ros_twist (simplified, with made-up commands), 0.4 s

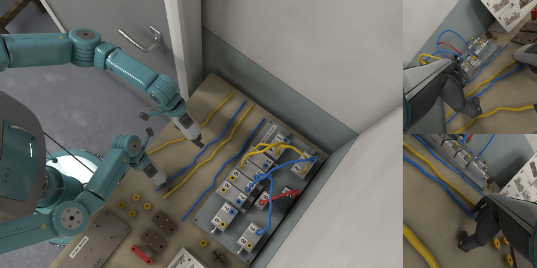R 496 11 4, 0 0 -100, 68 -73 0, 35, tips 15 12 111, 15 82 112, 7 44 74. L 599 125 138, 0 0 -100, -75 66 0, 35, tips 15 -13 111, 15 -81 112, 6 -43 75. Base. Camera 663 -204 1406, -2 26 -97, 100 3 -1

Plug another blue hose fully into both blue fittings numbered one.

right_twist: {linear: {x: 0.014, y: -0.017, z: 0.009}, angular: {x: 0.00, y: 0.00, z: 0.00}}
right_gripper: {position: 0.031}
right_thumb: {thumb_x: 0.000, thumb_y: 0.007, thumb_z: 0.001}
right_index: {index_x: 0.001, index_y: -0.010, index_z: 0.000}
right_middle: {middle_x: 0.000, middle_y: 0.000, middle_z: 0.000}
left_twist: {linear: {x: 0.000, y: 0.000, z: 0.000}, angular: {x: 0.00, y: 0.00, z: 0.00}}
left_gripper: {position: 0.035}
left_thumb: {thumb_x: 0.000, thumb_y: 0.000, thumb_z: 0.000}
left_index: {index_x: 0.000, index_y: 0.000, index_z: 0.000}
left_middle: {middle_x: 0.000, middle_y: 0.000, middle_z: 0.000}
cmd_vel: {linear: {x: 0.000, y: 0.000}, angular: {z: 0.000}}
